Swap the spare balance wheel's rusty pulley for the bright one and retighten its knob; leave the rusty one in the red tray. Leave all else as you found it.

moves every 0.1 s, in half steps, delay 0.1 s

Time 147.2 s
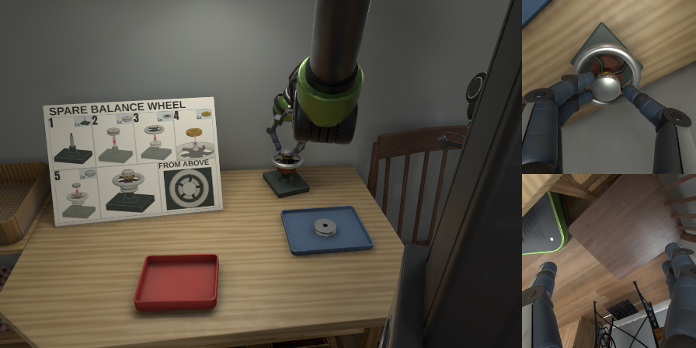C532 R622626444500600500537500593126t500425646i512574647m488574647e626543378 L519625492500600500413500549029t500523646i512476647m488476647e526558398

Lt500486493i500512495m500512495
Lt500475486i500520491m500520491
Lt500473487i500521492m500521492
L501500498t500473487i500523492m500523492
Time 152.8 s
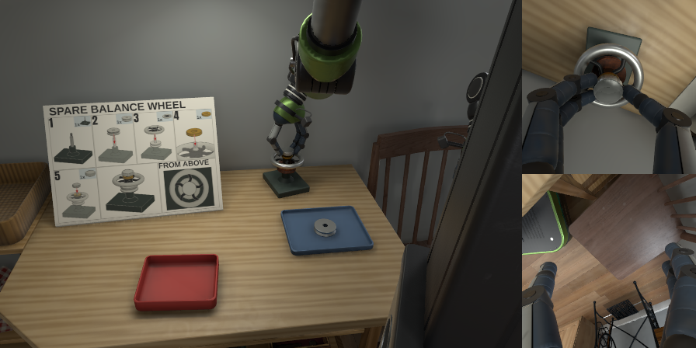C532 R622626444500600500537500593126t500425646i512574647m488574647e626543378 L520626492500600501416500446030t500524644i512477646m488477647e527542418

L501494496498622499500t500509500i500491500m500491500
R500496494 L499494496499642502500t500512501i500490500m500490500
L499496496501648502500t500510501
L499498498501648502500t500505501m500495500
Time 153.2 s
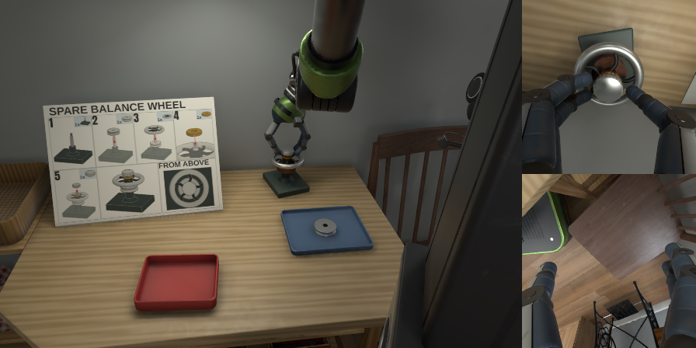C532 R622626444500600500537500593126t500425646i512574647m488574647e626543377 L520625492501600500400501505048t500534645i512468646m488468646e527554405

L501498498501648502500t500499500i500500501m500501500
L500496500502648501500t500490500i500510500m500510500
L500496500504646501500t500488500i500512500m500512500
L500496500504620499500t500488500i500512500m500512500
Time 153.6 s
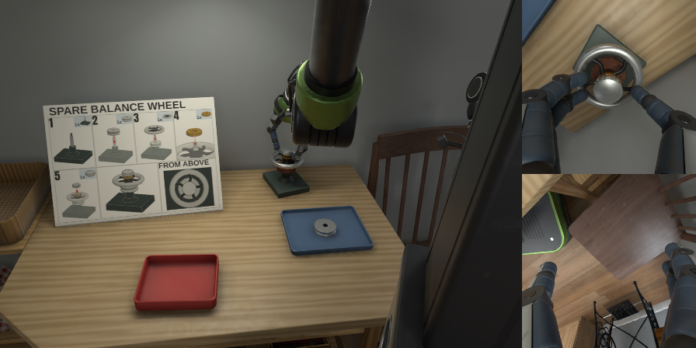C532 R622626444500600500537500593126t500425646i512574647m488574647e626543378 L520626492500600498435502576044t500531645i512470647m488471647e524561392

L499496502506578500500t500488500i500512500m500511500
Lt500497499i500502499m500503499
Lt500487495i500510496m500511496
Lt500477489i500520492m500520492
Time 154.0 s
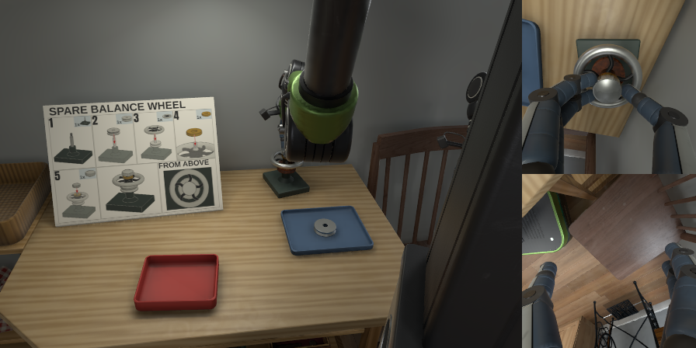C532 R622626443500600500537500593126t500425646i512574647m488574647e626543378 L520625492500600500473500596029t500523646i512477647m488477647e522562389

Lt500472486i500524490m500525490
Lt500474487
L501496498500476500500t500473487i500525490m500527489
L501496496500434500500
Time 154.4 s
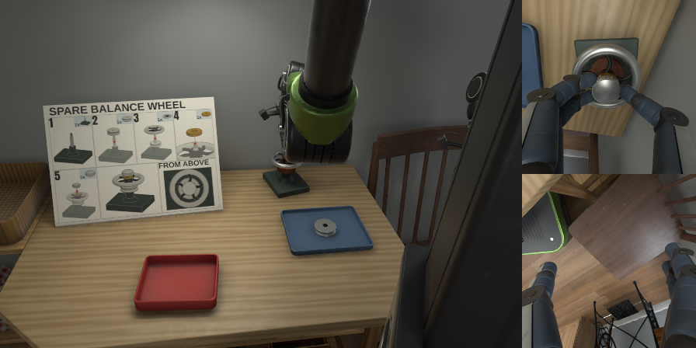C532 R622626444500600500537500593126t500425646i512574647m488574647e626543378 L520626492500600500474500596026t500520644i512478646m488477646e522562389

L501496496500394500500t500475488i500523491m500525490
L499496496500368500500t500480492i500519494m500520493
L499496496501356502500t500477490i500521493m500522492
L499496496501350502500t500474488i500523491m500525490
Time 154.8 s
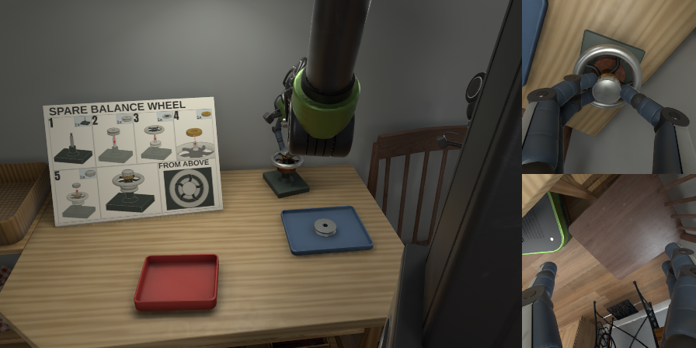C532 R622626444500600500537500593126t500425646i512574647m488574647e626543378 L519626492501600499428502569026t500521644i512478646m488478646e525559395

L501496496501348502500t500472487i500524491m500526490
L501496496499348502500
L501496498499348502500t500484494i500514495m500515495
L501496498498348501500t500499500i500501500m500501500
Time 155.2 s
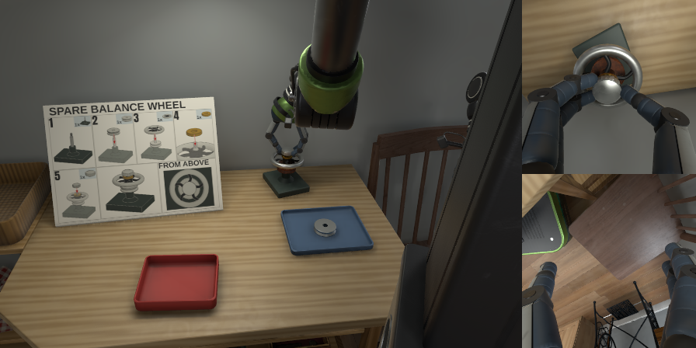C532 R622626443500600500537500593126t500425646i512574647m488574647e626543378 L519626492502600501400502495026t500521644i512479646m488478646e527550410

L501494498497390503500t500501500i500499500m500498500
L499496498497476503500t500502500i500497500m500497500
L499496498498560501500t500502500i500496500m500496500
L499496498500616500500t500506500i500492500m500492500
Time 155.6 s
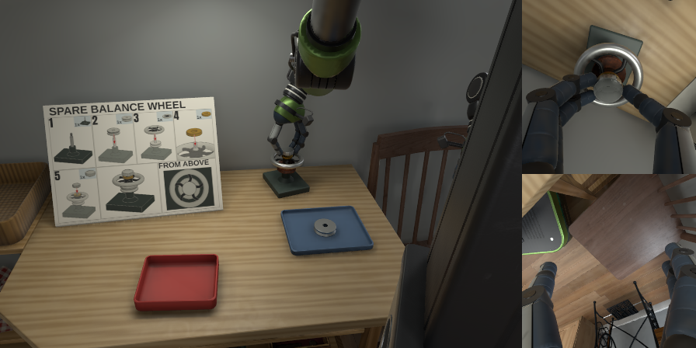C532 R622626444500600500537500593126t500425646i512574647m488574647e626543378 L519626492500600500413500450032t500525645i512476646m488476646e527544417

L499496496500638500500t500512500i500489500m500490500
L500496494501646502500i500491500
L499496496501648502500t500506501i500495500m500495500
L501498498501650502500
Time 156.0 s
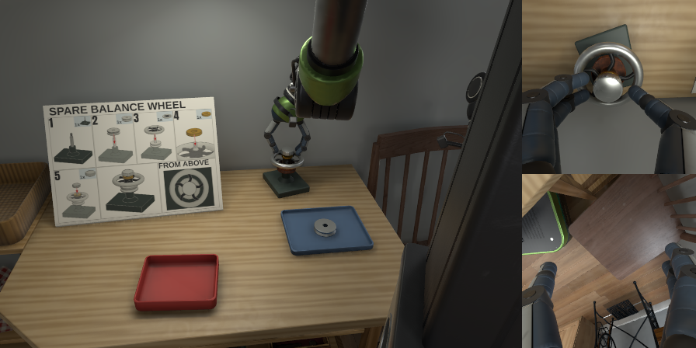C532 R622626443500600500537500593126t500425646i512574647m488574647e626543377 L520625492501600499402501521052t500535645i512466646m488467646e527555402

L500498500502648501500t500492501i500508500m500508500
L500498500504646501500t500488500i500512500m500512500
L500496500504612501500t500488500i500512500m500512500
L500496500504530501500t500487500i500512500m500512500
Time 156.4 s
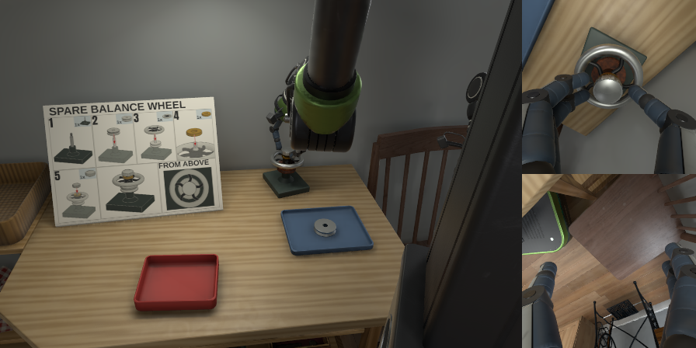C532 R622626444500600500537500593126t500425646i512574647m488574647e626543378 L520626492500600498448502585037t500528646i512473646m488474646e523561391

L501496498504448499500t500498500i500501500m500501500
L499498498502390499500t500490496i500507497m500508497
L499498498502364501500t500482491i500513494m500515494
L499496498501354502500t500475488i500518493m500519493
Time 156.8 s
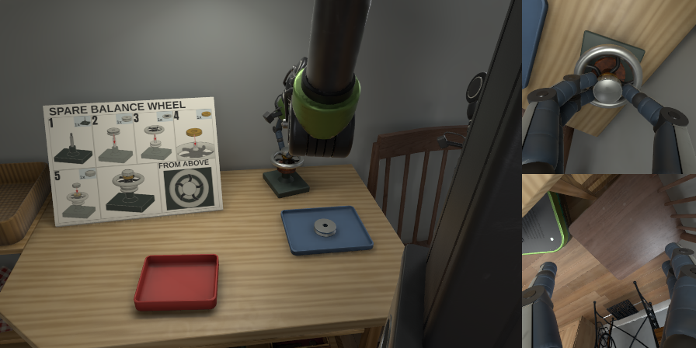C532 R622626444500600500537500593126t500425646i512574647m488574647e626543378 L520626492501600499430501572028t500523645i512478646m488477646e525559395

L499494498501350502500t500474487i500519493m500521492
L501494498501348502500t500473487i500521492m500522491
L501494498499348502500t500482493i500514496m500515495
L501494498497348503500t500496499i500503499m500504499
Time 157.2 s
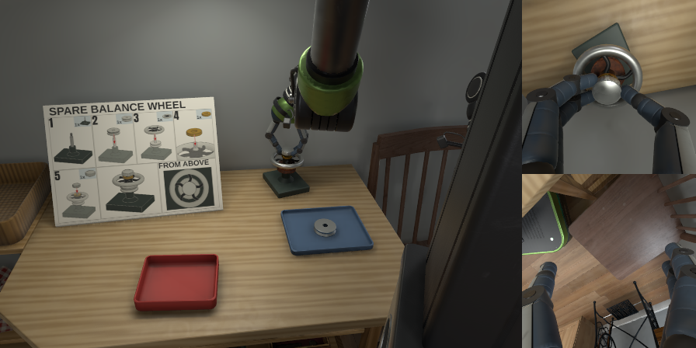C532 R622626444500600500537500593126t500425646i512574647m488574647e626543378 L519626492502600501400502499026t500521644i512478645m488478646e527551409

L501492498497376503500t500501500i500499500m500499500
L499494498497458503500t500502500i500497500m500497500
L498494499499544502500t500503500i500496500m500496500
L499496498500608500500t500505500i500495500m500494500
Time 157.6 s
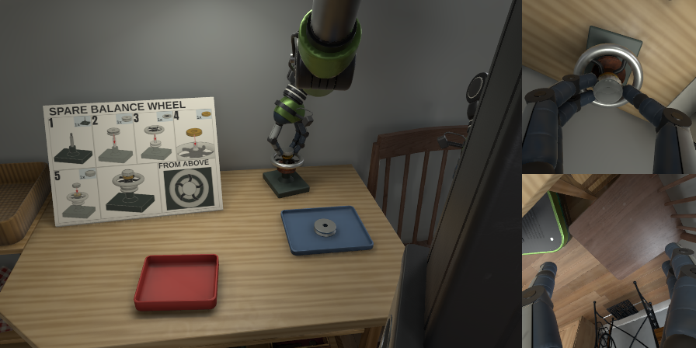C532 R622626444500600500537500593126t500425646i512574647m488574647e626543378 L519626492500600500415500448031t500525644i512476646m488476646e527544417

L501494496500636500500t500511501i500489501m500490501
L500494494499646502500i500491501
L501496496501648502500
L501498498501648502500m500497500
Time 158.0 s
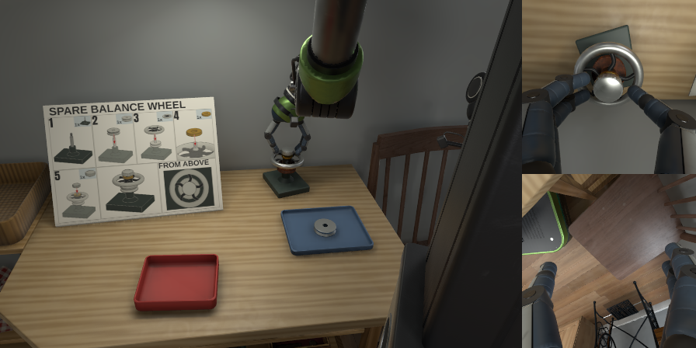C532 R622626443500600500537500593126t500425646i512574647m488574647e626543377 L520625492501600499401501517050t500534645i512467646m488467647e527555402

L500498500502648501500t500494500i500506500m500507500
L500498500504646501500t500488500i500512500m500512500
L500496500504626501500t500488500i500512500m500512500
L500496500504548501500t500488500i500512500m500513500
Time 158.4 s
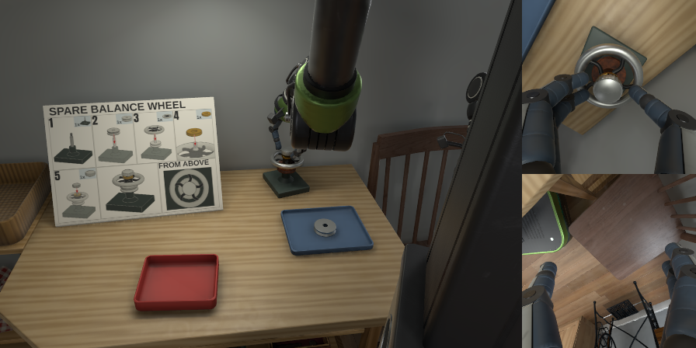C532 R622626444500600500537500593126t500425646i512574647m488574647e626543378 L520626492500600498444502583038t500528645i512473647m488473647e524561391

L498496499504464501500t500497499i500502499m500503499
L499498498502398501500t500487495i500510497m500511496
L499498498502366501500t500477489i500517493m500520492
L499496498502354501500t500472486i500521492m500524490
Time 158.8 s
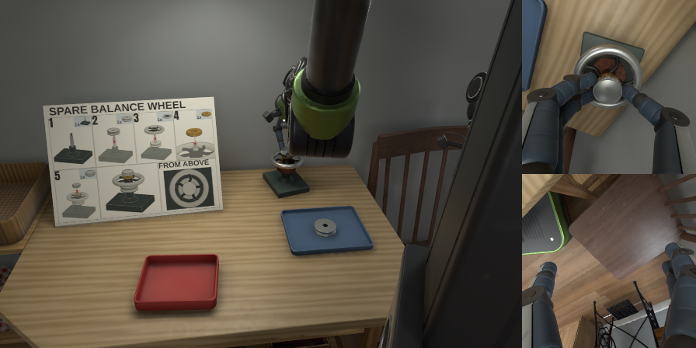C532 R622626444500600500537500593126t500425646i512574647m488574647e626543378 L520626492501600499433501574028t500523645i512478646m488478647e525560395

L501494498501350502500t500472487i500521492m500524490
L501494498501350502500
L501494498501350504500t500480491i500516494m500519493
L501494498499350504500t500493498i500506499m500507499
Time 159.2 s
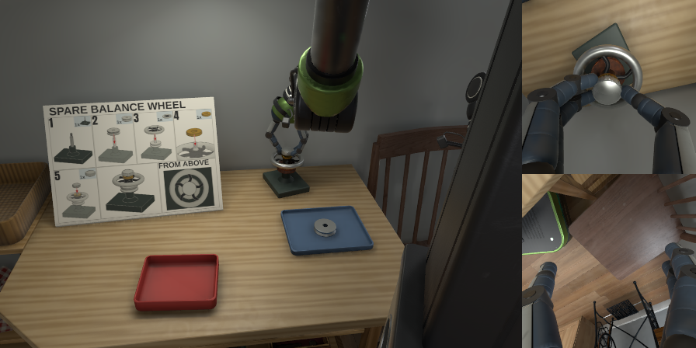C532 R622626444500600500537500593126t500425646i512574647m488574647e626543378 L519626492502600500400502503026t500521644i512479646m488478646e527551408

L501494498499364504500t500501500i500499500m500499500
L499494498498440501500t500501500i500498500m500497500
L498494499498528501500t500502500i500496500m500496500
L498496499498598499500t500503500i500496500m500495500
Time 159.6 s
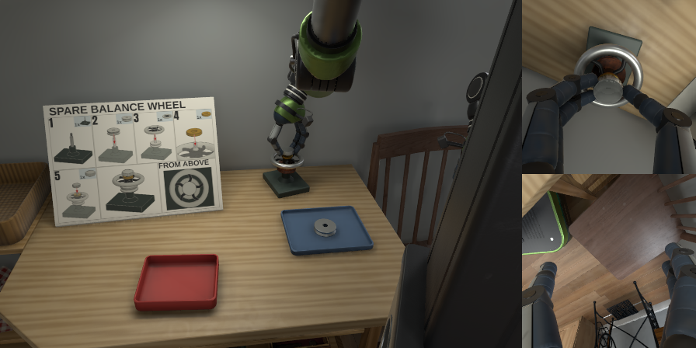C532 R622626444500600500537500593126t500425646i512574647m488574647e626543378 L520626492500600501415500447031t500525644i512477646m488476646e527543418

L501494498500632500500t500511500i500489500m500489500
L500494494501644502500t500512501
L499496496501648502500t500508501
L499498496501648502500i500497501
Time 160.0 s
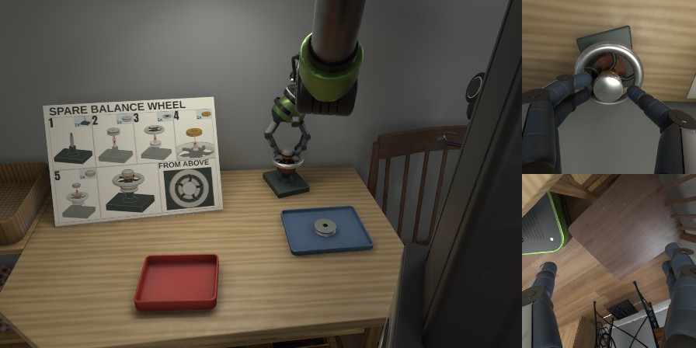C532 R622626444500600500537500593126t500425646i512574647m488574647e626543377 L520625492501600500401501513050t500535645i512467646m488467647e527555403

L501498498502648501500t500496500i500504500m500505500
L500498500502648501500t500488500i500511500m500512500
L500496500504640501500t500488500i500512500
L499496502506604502500t500488500i500511500m500512500
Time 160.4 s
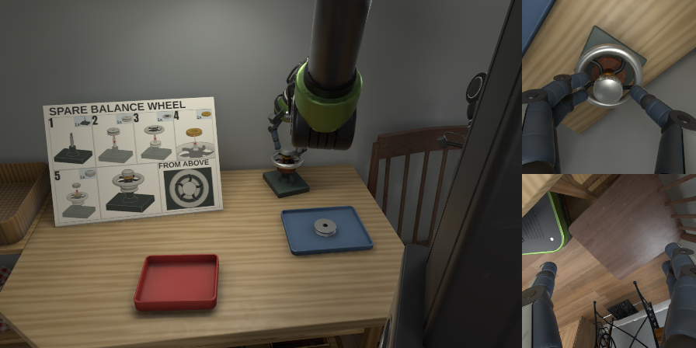C532 R622626444500600500537500593126t500425646i512574647m488574647e626543378 L520625492501600498441502581041t500529645i512471646m488472647e524561391

L499496502506560500500t500489500i500511500m500511500
L500496500t500494498i500504499m500505499
Lt500483493i500513495m500514495
Lt500473486i500522491m500523490
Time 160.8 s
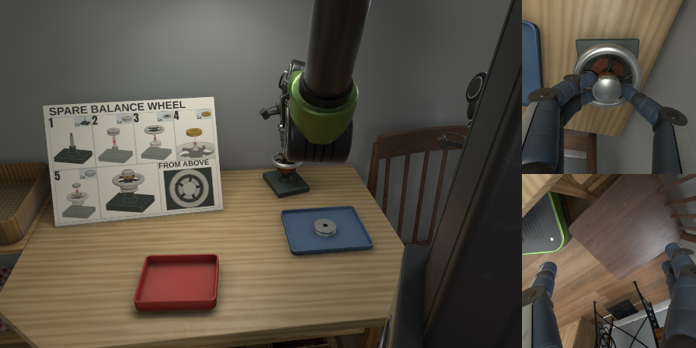C532 R622626443500600500537500593126t500425646i512574647m488574647e626543378 L520625492500600500473500596029t500523646i512477647m488477648e522562389

Lt500472485i500523490m500524489
L501496498500496500500t500471486i500525490m500527489
L501496496500462500500t500472486i500526490
L499496496500418500500
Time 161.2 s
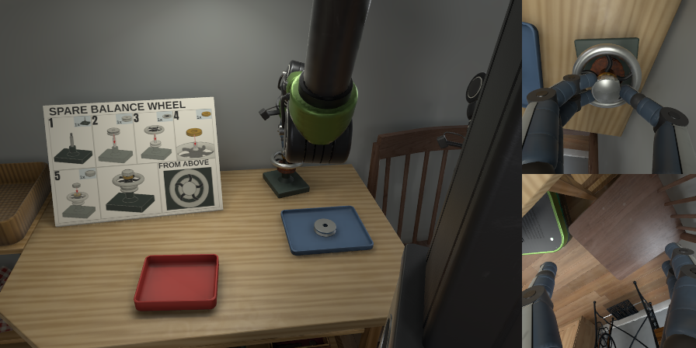C532 R622626444500600500537500593126t500425646i512574647m488574647e626543378 L520625492500600500472500596026t500520644i512478646m488477646e522562389

L499496496500382500500i500525490
L499496496500362500500
L499496496501354502500
L499496496501350502500
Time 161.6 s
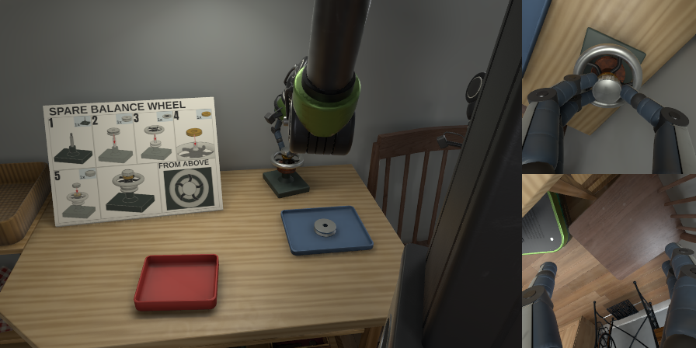C532 R622626444500600500537500593126t500425646i512574647m488574647e626543378 L519625492502600499423502563026t500521644i512478646m488478646e525558397

L499496496501348504500
L499494496499348504500t500475489i500521492m500522492
L501494496497348503500t500489496i500509497m500510497
L501494496498356501500t500501500i500499500m500499500
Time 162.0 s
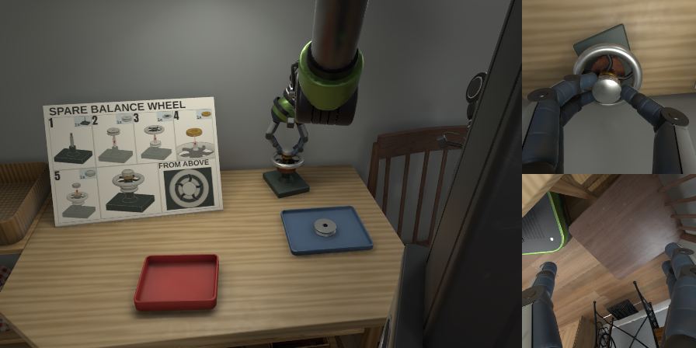C532 R622626443500600500537500593126t500425646i512574647m488574647e626543378 L519625492501600501401501486026t500521644i512478646m488478646e527548412

L501494496498424501500t500502500i500498500m500498500
L499496498499512502500t500502500i500497500m500497500
L501496498498588499500t500503500i500496500m500496500
L501496496500628500500t500510500i500489500m500490500
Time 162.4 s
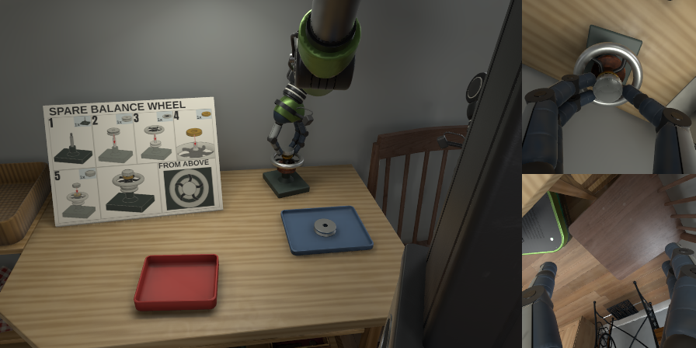C532 R622626444500600500537500593126t500425646i512574647m488574647e626543378 L519625492500600501411501454032t500525645i512475646m488476646e527545415

L501496496499642502500t500513500m500490500
L499496496501648502500t500510500
L499496498501650502500t500504501i500497500
L501498498502650501500t500498501i500502500m500503500
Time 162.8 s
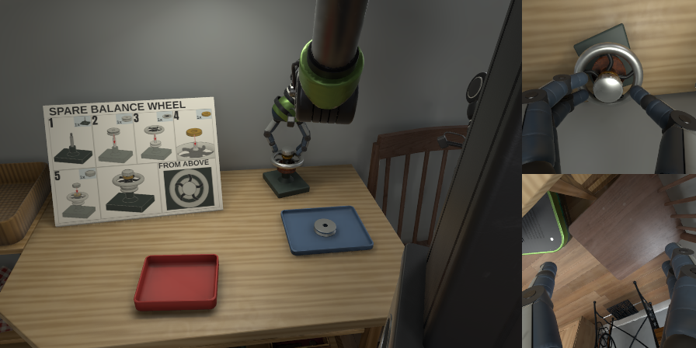C532 R622626443500600500537500593126t500425646i512574647m488574647e626543378 L520625492501600499404501529053t500536645i512466646m488466646e526556400

L501498498502648501500t500488500i500511500m500512500
L500498500504642501500t500488500i500512500
L500496500506580502500t500488500i500512500m500512500
L498496499504496501500t500488500i500511500m500510500
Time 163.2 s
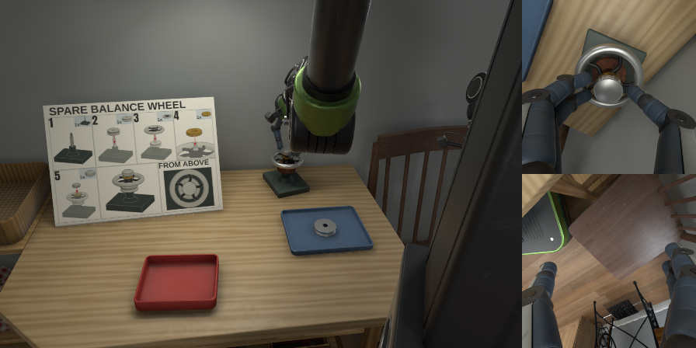C532 R622626444500600500537500593126t500425646i512574647m488574647e626543378 L520625492500600498454502589034t500526645i512475646m488476647e523562390

L499496498502420499500t500497499i500502499m500503499
L499498498502376499500t500486494i500510496m500512495
L499498498502358501500t500476488i500518493m500520492
L499496498501352502500t500480491i500514495m500516494
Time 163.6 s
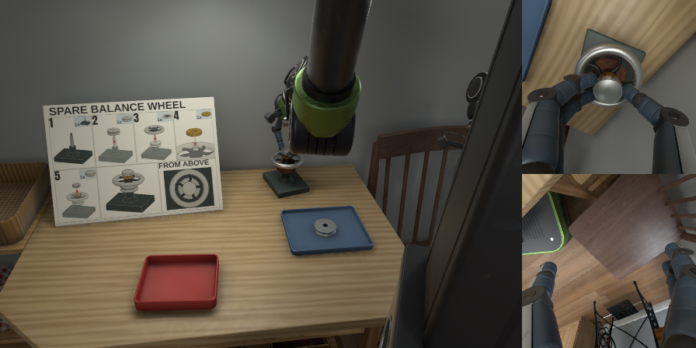C532 R622626444500600500537500593126t500425646i512574647m488574647e626543378 L520625492501600499432501573028t500523645i512478646m488478647e525560393

L499494498501350504500t500479490i500516494m500518493
L501494496499350504500t500478490i500518494m500520493
L501494496499350502500t500489496i500509497m500510497
L501494496499350502500t500500501i500500501m500500501
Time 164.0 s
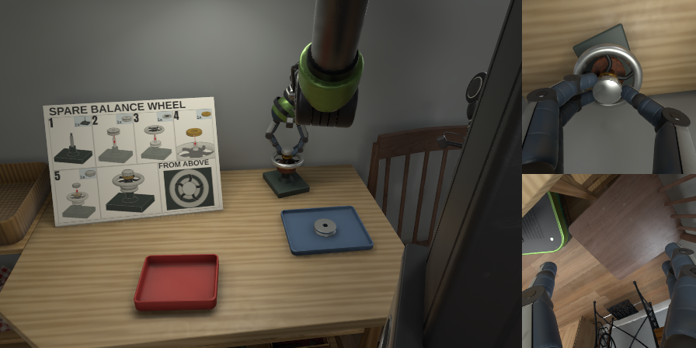C532 R622626444500600500537500593126t500425646i512574647m488574647e626543378 L520626492501600501400501490026t500522644i512479646m488478646e527549411

L499494498498406501500t500501500i500498500m500498500
L499494498498494501500t500502500i500497500m500497500
L499496498498576501500t500503500i500496500m500496500
L501496498500624500500t500509500i500491500m500491500
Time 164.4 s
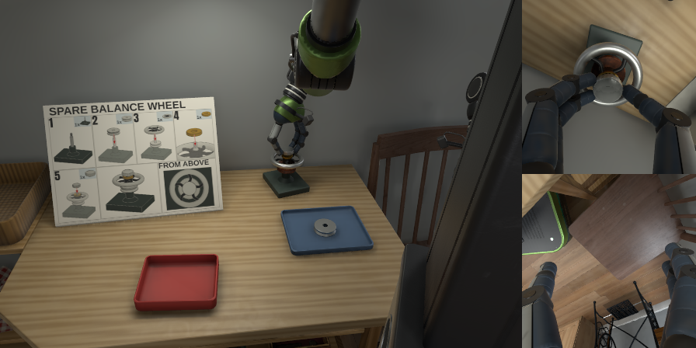C532 R622626444500600500537500593126t500425646i512574647m488574647e626543378 L519625492500600500413501451032t500525644i512475646m488476646e527545416

L501496496500642500500t500512500i500490500m500490500
L499496496499648502500t500509501
L499496498501648502500
L501496498501650502500t500500501i500500501m500501500
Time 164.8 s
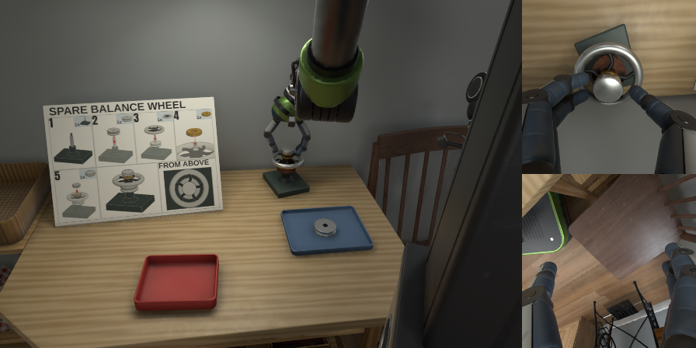C532 R622626443500600500537500593126t500425646i512574647m488574647e626543378 L520625492501600499403501525052t500535645i512466646m488466646e527556401

L500496500504648501500t500490500i500510500m500510500
L500496500504646501500t500488500i500512500m500512500
Lt500488500i500512500m500512500
L500496500504512501500t500488500i500512500m500512500
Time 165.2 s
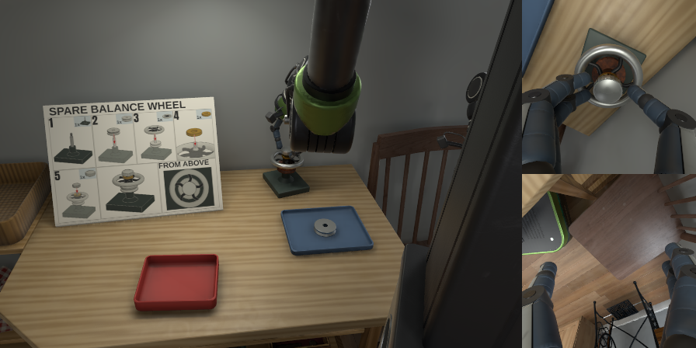C532 R622626444500600500537500593126t500425646i512574647m488574647e626543378 L520625492500600498451502587035t500527646i512474646m488475647e523561391

L501498498502432499500t500494498i500504499m500504499
L501498498502382499500t500485494i500511496m500512496
L499498498502360501500t500475487i500518492m500520491
L499496498501352502500t500471485i500521491m500523490
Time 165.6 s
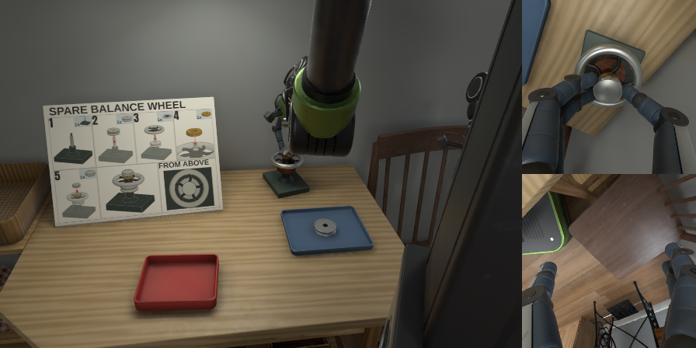C532 R622626444500600500537500593126t500425646i512574647m488574647e626543378 L520625492501600499428502569027t500523645i512478646m488478647e525559395

L499496498501350502500
L501494498501350504500t500474487
L501494496499348504500t500485494i500512496m500513496
L501494498499348504500t500499500i500501500m500501500
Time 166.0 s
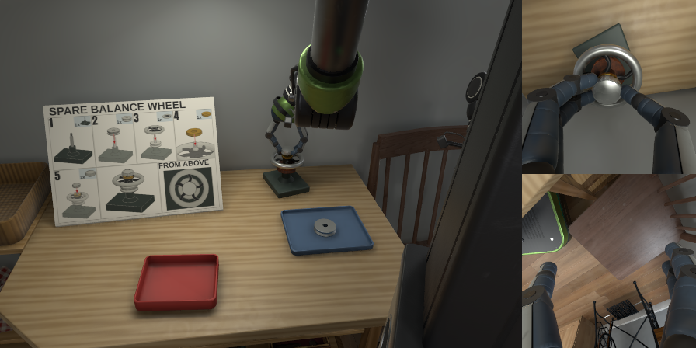C532 R622626444500600500537500593126t500425646i512574647m488574647e626543378 L519625492501600500400502495026t500521644i512479646m488478646e527550410

L499494498497390503500t500501500i500499500m500498500
L499494498498476501500t500502500i500497500m500497500
L499496498498560499500t500502500i500496500m500496500
L501496498500616500500t500507500i500493500m500493500
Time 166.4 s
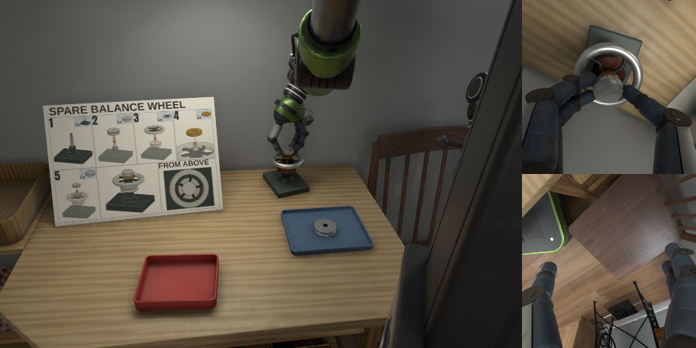C532 R622626444500600500537500593126t500425646i512574647m488574647e626543378 L519625492500600500414500450031t500525644i512476646m488476646e527544417

L499494496500638500500t500512501i500489501m500490501
L499494496501646502500i500491501
L499496496501648502500t500506500m500494500
L501498498501650502500t500502500i500498500
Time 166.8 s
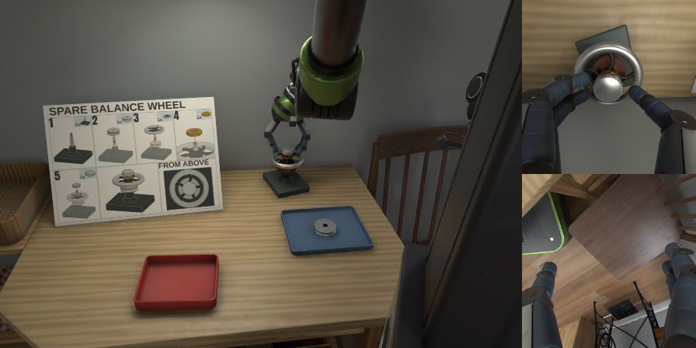C532 R622626443500600500537500593126t500425646i512574647m488574647e626543377 L520625492501600499402501521052t500535645i512466647m488467647e527555402

L501498498502648501500t500492501i500509500m500509500
L500498500504646501500t500489501i500512500m500512500
L500496500504628499500t500488500i500512500m500512500
L499496502506586500500t500487500i500513500m500512500
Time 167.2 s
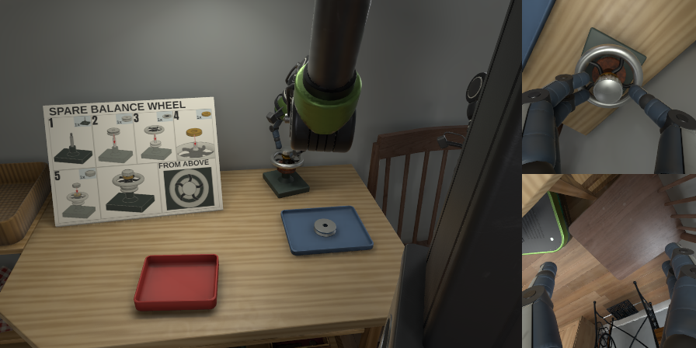C532 R622626444500600500537500593126t500425646i512574647m488574647e626543378 L520625492500600498448502585038t500528646i512473647m488474647e523561391

Lt500494498i500505499m500504499
Lt500485494i500512496m500512496
L500498500502506501500t500476488i500521491m500521491
Lt500472486i500525490m500525490
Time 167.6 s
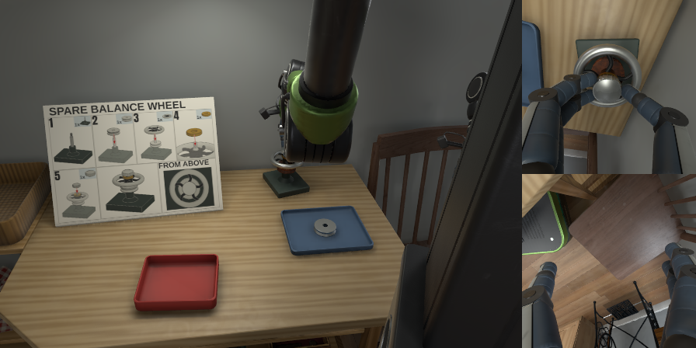C532 R622626444500600500537500593126t500425646i512574647m488574647e626543378 L520625492500600500473500596027t500522645i512478647m488477647e522562389

Lt500472486i500526489m500526489
hold
L501496498500486500500
L501496498500452500500i500525490
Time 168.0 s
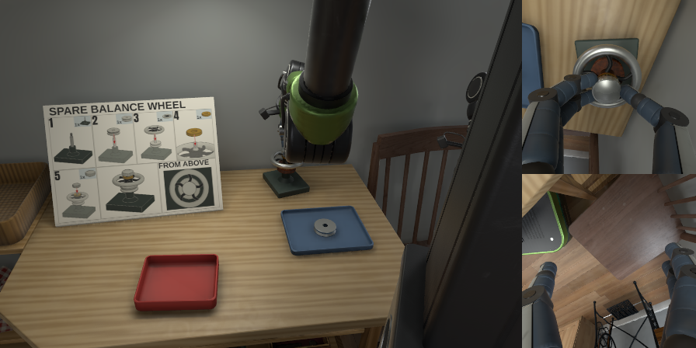C532 R622626444500600500537500593126t500425646i512574647m488574647e626543378 L520625492500600500473500596026t500521644i512478646m488478646e522562389

L501496498500418500500
L501496496500394500500
L501494496502384501500
L501494496501380502500
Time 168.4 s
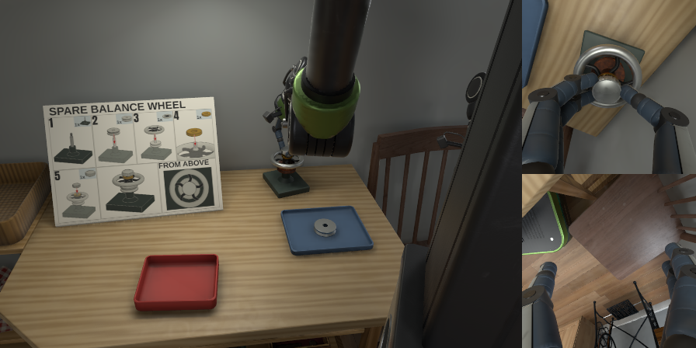C532 R622626444500600500537500593126t500425646i512574647m488574647e626543378 L519625492501600499431501572025t500521644i512479646m488478646e525560393

L499494498501378502500
L501494498501378502500
L501494498501378502500
L501494498499380502500
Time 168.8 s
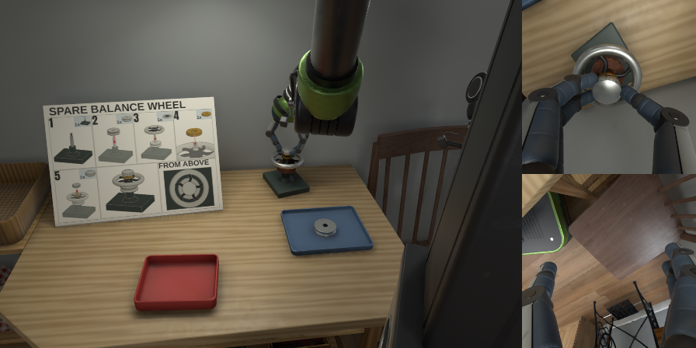C532 R622626444500600500537500593126t500425646i512574647m488574647e626543378 L519625492501600500401501515025t500521644i512479646m488478646e527554404

L501494498499376502500t500483494i500515495m500516495
L501494498499368502500t500497499i500503499m500503499
L501494498499394502500t500501500i500499500m500499500
L499496498499470502500t500502500i500497500m500497500
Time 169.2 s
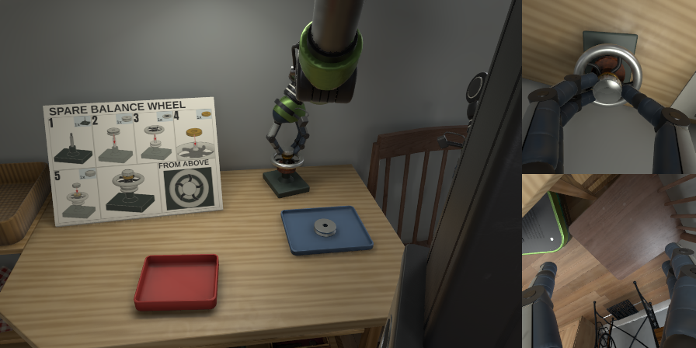C532 R622626443500600500537500593126t500425646i512574647m488574647e626543378 L520625492500600501413501450029t500523645i512478647m488477646e527544417

L498496499498552499500t500502500i500496500m500496500
L501496498498610499500t500505500i500493500m500494500
L501496496498636499500t500512500i500489500m500490500
L500496494499646502500t500510501i500491500
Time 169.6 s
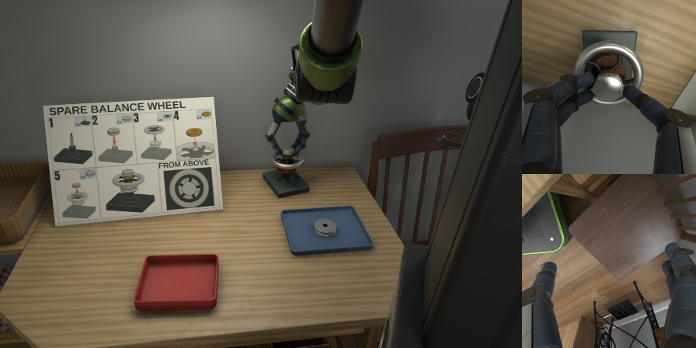C532 R622626444500600500537500593126t500425646i512574647m488574647e626543377 L520625492501600500401501488041t500529645i512471647m488471646e528550410

L499496496501648502500m500494500
L501498498501648502500
L501498498504646501500t500493500i500508500m500507500
L500498500504644501500t500488500i500512500m500512500
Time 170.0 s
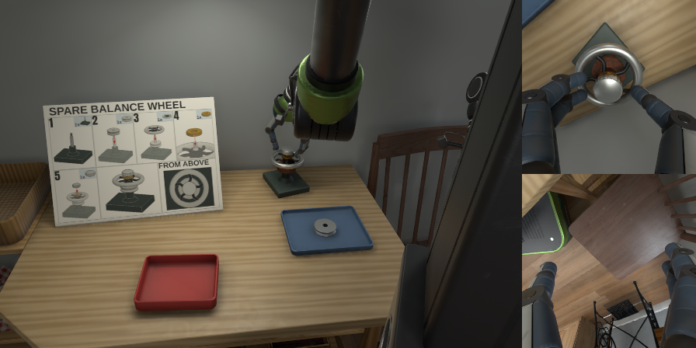C532 R622626444500600500537500593126t500425646i512574647m488574647e626543378 L520625492501600498423502563051t500535646i512466647m488467646e525559396

L500496500504618501500t500488500i500512500
L498496499504538501500t500488500i500512500m500512500
L499496498502456499500t500496499i500503499m500502499
L499498498502394499500t500487495i500510497m500510497
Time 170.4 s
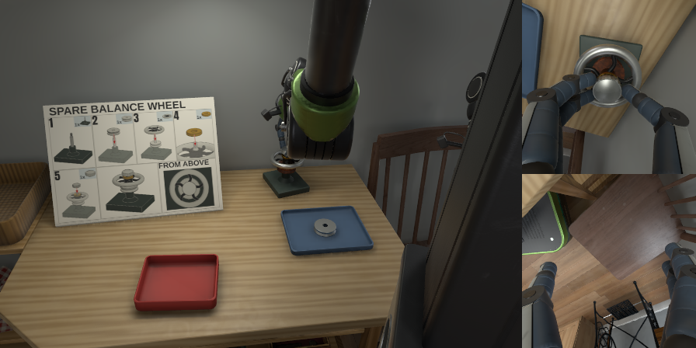C532 R622626443500600500537500593126t500425646i512574647m488574647e626543378 L520625492500600499450501587029t500523646i512477647m488477647e524561391

L501498498502366501500t500477489i500518493m500519493
L501496498501356502500i500516494m500518494
L501494498501352502500t500478490i500517493m500519493
L501494496501352502500t500476489i500519493m500521492
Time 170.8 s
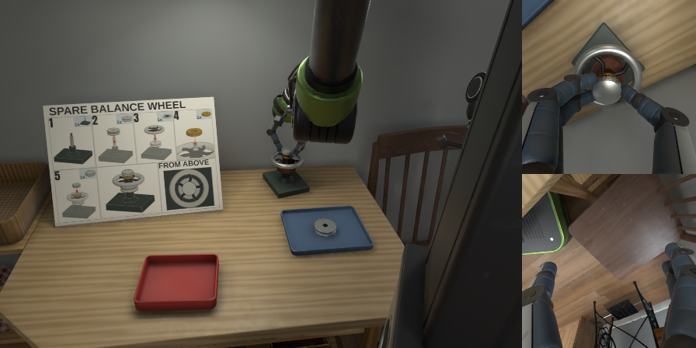C532 R622626444500600500537500593126t500425646i512574647m488574647e626543378 L519625492502600500405502530026t500521644i512478646m488478646e526556401

L501494498499350502500t500481492i500515495m500516495
L501494498499350502500t500494498i500504499m500505499
L501494498497370503500t500501500i500499500m500499500
L499494498497450503500t500502500i500497500m500497500
